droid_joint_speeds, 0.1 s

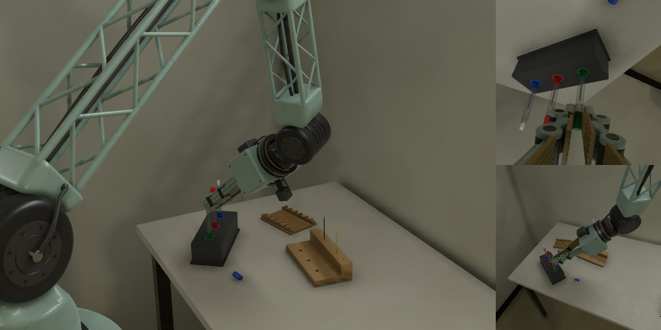R joints 65 49 118 -98 -51 17, 552 -506 154, 71 29 -64, -38 93 0, 12. Torso joints 160. Base. Camera -929 69 895, 84 -38 -38, -42 -91 -3

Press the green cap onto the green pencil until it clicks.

[-0.01, 0.00, -0.01, 0.00, 0.00, 0.02, 1.00, 0.000, 0.000, 0.000, 0.00]
